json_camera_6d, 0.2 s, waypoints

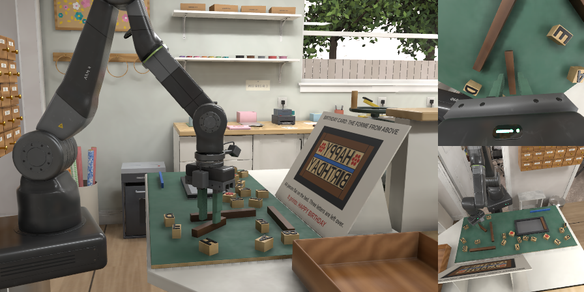R -22 164 954, 0 99 16, 80 10 -59, 29. Camera 355, 0 -99 -16
{"arm": {"position": [-0.022, 0.164, 0.954], "rotation": [0.601, -0.123, 0.789, 0.799, 0.099, -0.593], "gripper": 0.029}}

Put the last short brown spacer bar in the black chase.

{"arm": {"position": [-0.022, 0.171, 0.956], "rotation": [0.601, -0.124, 0.789, 0.799, 0.098, -0.593], "gripper": 0.029}}
